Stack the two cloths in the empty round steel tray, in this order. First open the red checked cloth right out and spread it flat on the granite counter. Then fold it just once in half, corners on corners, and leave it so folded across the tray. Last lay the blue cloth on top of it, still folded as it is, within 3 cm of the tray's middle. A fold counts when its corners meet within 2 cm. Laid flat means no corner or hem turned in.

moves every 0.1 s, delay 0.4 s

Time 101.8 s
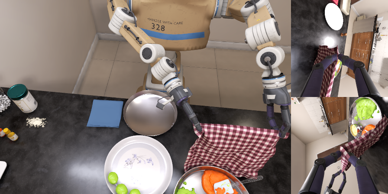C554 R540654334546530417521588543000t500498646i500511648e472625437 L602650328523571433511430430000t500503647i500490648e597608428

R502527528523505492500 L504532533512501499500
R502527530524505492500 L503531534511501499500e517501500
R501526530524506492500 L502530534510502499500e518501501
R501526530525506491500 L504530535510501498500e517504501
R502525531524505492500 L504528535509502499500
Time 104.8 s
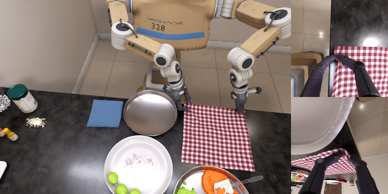C554 R545711388540587472558500581000t500501644i500513649e471640435 L608711387528595485498485401000t500502646i500489649e623619428

hold
Rt500518488i500461475 Lt500479487i500537476
Rt500495498i500485490 Lt500502497i500513491
Rt500471502i500516497 Lt500524501i500482498
Rt500460502i500528498 Lt500536501i500470499
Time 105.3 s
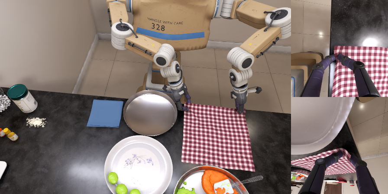C554 R545711388540587472558500581000t500501644i500513649e471640435 L608711387528595484498484401000t500501646i500489649e623619428

Rt500464501i500532500 Lt500534501i500467500
Rt500483500i500518500 Lt500519499i500482500
Lt500506499i500488499
Lt500501500i500497500
R499498502500499500500t500501500 Li500500501
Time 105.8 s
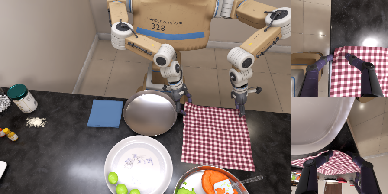C554 R545711388540587472558500581044t500468646i500529647e471640435 L608711387528595484498484401041t500530647i500472647e623619428

R499498503500498500500 L500498502i500501500
R499498504500497500500 L500498503
R500498504500496500500 Li500501500
R500498504500496500500 L499498503
R500498504500496501500 L500498503
